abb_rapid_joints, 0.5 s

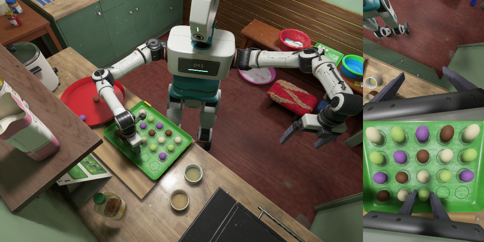R joints 85 44 -77 86 -94 100 -96, 520 -264 54, 0 0 -100, 68 73 0, 43. L joints 140 45 -133 59 120 -104 5, 499 441 271, 0 0 -100, 0 100 0, 128. Torso joints 366. Base. Camera 918 -14 989, -53 -4 -85, -12 99 4
T_ROB_R: MoveAbsJ [85.1,44.3,-76.8,86.1,-94.0,99.6,-96.0], vmax, fine, tool0;
T_ROB_R: g_MoveTo 43.5;
T_ROB_L: MoveAbsJ [139.7,44.8,-132.7,59.0,120.1,-103.9,5.0], vmax, fine, tool0;
T_ROB_L: g_MoveTo 128.0;
Set_torso [366.1];
Set_base [0.0,0.0,0.0];

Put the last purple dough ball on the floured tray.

T_ROB_R: MoveAbsJ [88.9,54.0,-73.5,89.7,-90.6,105.6,-101.6], vmax, fine, tool0;
T_ROB_L: MoveAbsJ [139.6,44.8,-132.7,58.9,120.1,-103.9,4.9], vmax, fine, tool0;
Set_base [-0.2,0.0,0.0];
